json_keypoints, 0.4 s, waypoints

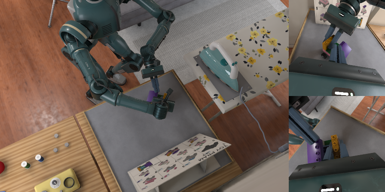R 572 -207 80, -18 64 -75, 96 27 0, 18. L 517 -199 120, 64 -62 -45, -70 -72 0, 3. Base. Camera 779 -800 1391, -21 38 -90, 86 51 1
{"right": {"points": [593.1, -283.3, 169.5, 553.2, -211.8, 79.7, 589.9, -201.4, 79.7]}, "left": {"points": [440.6, -125.0, 174.2, 509.4, -207.7, 119.9, 525.5, -191.2, 119.9]}, "base": [0.0, 0.0, 0.000]}

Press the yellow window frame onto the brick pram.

{"right": {"points": [593.2, -283.0, 169.7, 549.8, -212.8, 79.7, 593.3, -200.3, 79.8]}, "left": {"points": [441.5, -125.5, 174.1, 508.3, -209.1, 118.1, 526.7, -190.0, 118.0]}, "base": [-0.4, 0.1, 0.000]}
